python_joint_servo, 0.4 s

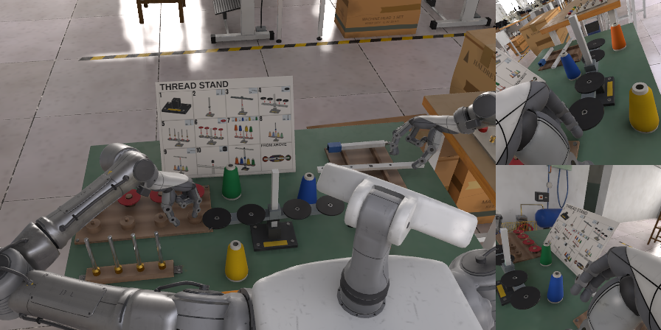R joints 72 95 -64 116 133 -43 -2, 562 -294 243, -16 45 -88, 82 56 14, 44, tips 14 21 134, 26 81 135, 7 81 136, -11 43 71. L joints 41 76 -32 120 106 -65 -10, 534 264 132, -18 -12 -98, -47 88 -2, 20, tips 14 -24 134, 16 -74 135, 7 -47 79, -11 -43 71. Torso joints 560. Base. Camera -358 210 1028, 76 -9 -64, -12 -99 -1
right.servo_j([1.265, 1.656, -1.123, 2.016, 2.319, -0.753, -0.034])
right.gripper.move(0.044)
right.move_thumb(0.014, 0.021, 0.134)
right.move_index(0.026, 0.081, 0.135)
right.move_middle(0.007, 0.081, 0.136)
right.move_ring(-0.011, 0.043, 0.071)
left.servo_j([0.724, 1.319, -0.555, 2.098, 1.857, -1.130, -0.180])
left.gripper.move(0.020)
left.move_thumb(0.014, -0.024, 0.134)
left.move_index(0.016, -0.074, 0.135)
left.move_middle(0.007, -0.047, 0.079)
left.move_ring(-0.011, -0.043, 0.071)
torso.move(0.560)
base.move(0.000, 0.000, 0.000)

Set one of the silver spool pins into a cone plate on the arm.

right.gripper.move(0.045)
right.move_ring(-0.011, 0.044, 0.071)
left.servo_j([0.709, 1.292, -0.536, 1.934, 2.037, -1.288, -0.434])
left.gripper.move(0.013)
left.move_thumb(0.015, -0.028, 0.133)
left.move_index(0.017, -0.070, 0.134)
